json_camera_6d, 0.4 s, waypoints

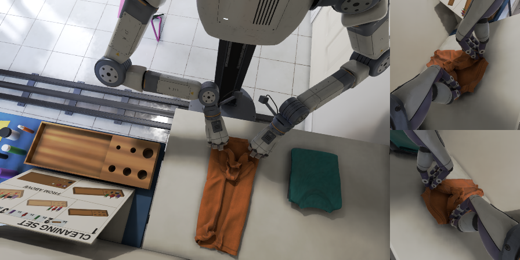R 100 47 895, 6 43 90, 26 86 -43, 0, tips 14 42 125, 21 54 126, 4 54 125, -13 47 122, -28 49 109. L 225 74 883, -8 40 91, 69 -64 34, 0, tips 15 -39 124, 21 -51 126, 3 -49 124, -13 -47 122, -28 -49 109. Base. Camera 893, -2 -30 -95
{"right": {"position": [0.100, 0.047, 0.895], "rotation": [0.963, -0.263, 0.062, 0.264, 0.865, -0.427], "gripper": 0.000, "thumb": [0.014, 0.042, 0.125], "index": [0.021, 0.054, 0.126], "middle": [0.004, 0.054, 0.125], "ring": [-0.013, 0.047, 0.122], "little": [-0.028, 0.049, 0.109]}, "left": {"position": [0.225, 0.074, 0.883], "rotation": [-0.718, -0.657, 0.229, 0.692, -0.638, 0.338], "gripper": 0.000, "thumb": [0.015, -0.039, 0.124], "index": [0.021, -0.051, 0.126], "middle": [0.003, -0.049, 0.124], "ring": [-0.013, -0.047, 0.122], "little": [-0.028, -0.049, 0.109]}, "base": [0.000, 0.000, 0.000]}

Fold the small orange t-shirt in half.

{"right": {"position": [0.098, 0.006, 0.892], "rotation": [0.951, -0.302, 0.073, 0.304, 0.854, -0.422], "gripper": 0.000, "thumb": [0.020, 0.079, 0.104], "index": [0.019, 0.032, 0.116], "middle": [0.005, 0.044, 0.120], "ring": [-0.013, 0.048, 0.122], "little": [-0.028, 0.050, 0.109]}, "left": {"position": [0.223, 0.029, 0.882], "rotation": [-0.742, -0.634, 0.219, 0.667, -0.663, 0.340], "gripper": 0.000, "thumb": [0.020, -0.074, 0.105], "index": [0.019, -0.029, 0.115], "middle": [0.005, -0.041, 0.120], "ring": [-0.013, -0.048, 0.122], "little": [-0.028, -0.049, 0.109]}, "base": [0.000, 0.000, 0.000]}
